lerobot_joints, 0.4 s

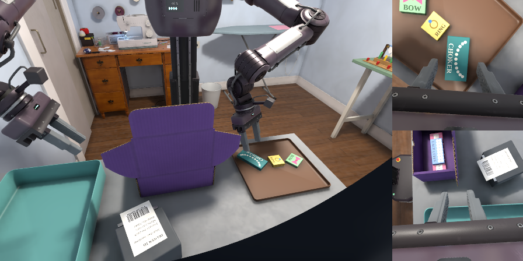R joints 97 30 -128 41 -60 63 -165, 625 -271 1060, -7 57 -82, 99 12 0, 30. L joints 61 41 -88 99 -78 -48 7, 473 215 902, 30 26 -92, 66 -75 1, 65. Torso joints 854. Base. Camera 1003 -33 1371, -79 8 -60, 9 100 1
{"right_j1.pos": 96.6, "right_j2.pos": 30.1, "right_j3.pos": -127.7, "right_j4.pos": 41.4, "right_j5.pos": -60.3, "right_j6.pos": 63.3, "right_j7.pos": -165.1, "right_grip.pos": 28, "left_j1.pos": 60.9, "left_j2.pos": 40.9, "left_j3.pos": -88.2, "left_j4.pos": 98.6, "left_j5.pos": -77.9, "left_j6.pos": -47.5, "left_j7.pos": 7.4, "left_grip.pos": 59, "t1.pos": 854.5, "forward.pos": 0.0, "left.pos": 0.0, "turn_left.pos": 0.0}

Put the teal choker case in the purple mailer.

{"right_j1.pos": 96.7, "right_j2.pos": 30.1, "right_j3.pos": -127.7, "right_j4.pos": 41.5, "right_j5.pos": -60.3, "right_j6.pos": 63.3, "right_j7.pos": -165.1, "right_grip.pos": 28, "left_j1.pos": 58.4, "left_j2.pos": 39.5, "left_j3.pos": -90.3, "left_j4.pos": 91.9, "left_j5.pos": -69.1, "left_j6.pos": -48.1, "left_j7.pos": 0.0, "left_grip.pos": 59, "t1.pos": 854.5, "forward.pos": 0.0, "left.pos": -0.1, "turn_left.pos": 0.0}
